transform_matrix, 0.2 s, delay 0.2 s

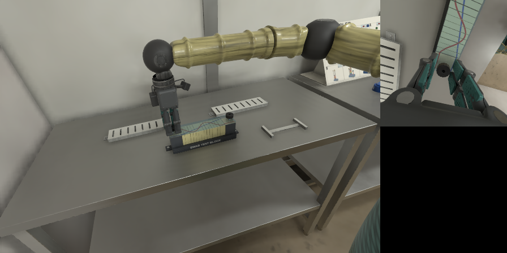R 634 307 95, 0 0 -100, -100 -1 0, 34. Base. Camera 95 359 457, 80 -17 -57, -27 -96 -10
matrix: 0.013 -1.000 0.000 0.634 -1.000 -0.013 0.000 0.307 0.000 0.000 -1.000 0.095; gripper: 0.034
base: 0.000 0.000 0.000

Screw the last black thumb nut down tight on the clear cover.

matrix: 0.729 -0.684 -0.001 0.636 -0.684 -0.729 0.000 0.307 0.000 0.000 -1.000 0.095
